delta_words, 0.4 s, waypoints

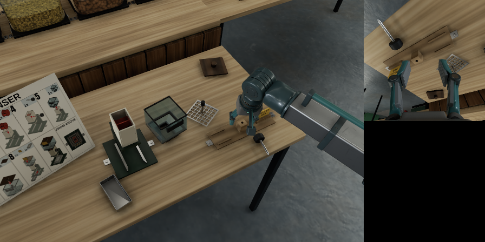R 214 830 637, -2 98 19, -100 -2 1, 54. Base. Camera 1750, 1 79 61, 100 -1 0

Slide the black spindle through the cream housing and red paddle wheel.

R right 88 down 50 away 8 tipaway 2 ccw 11 tipright 1 B500500500
